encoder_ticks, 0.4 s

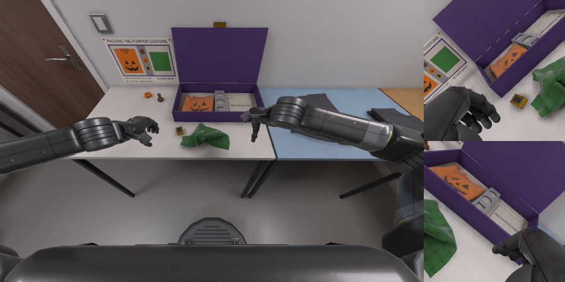R joints 75 52 -80 122 44 -72 68, 467 -159 989, 6 6 -100, 99 10 7, 89, tips 15 -6 125, 20 96 127, 4 102 125, -12 101 121, -27 98 106. L joints 79 72 -89 133 38 -59 66, 423 235 988, 17 -3 -99, -97 17 -17, 44, tips 15 -18 125, 21 -76 125, 4 -76 126, -13 -77 122, -28 -78 109. Torso joints 340. Base. Head 0 52. Camera 72 0 1424, 61 0 -80, 0 -100 0
2901,2644,1134,3432,2550,1231,2826,89,15,-6,125,20,96,127,4,102,125,-12,101,121,-27,98,106,2941,2867,1031,3564,2478,1376,2794,44,15,-18,125,21,-76,125,4,-76,126,-13,-77,122,-28,-78,109,340,0,0,2048,2047,2639

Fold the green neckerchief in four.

2883,2545,1128,3389,2482,1086,2988,81,15,2,125,21,100,126,4,95,125,-12,94,121,-27,95,107,2941,2823,1036,3520,2489,1362,2798,42,15,-18,125,21,-75,125,4,-75,126,-13,-76,122,-28,-77,109,340,0,0,2048,2048,2639
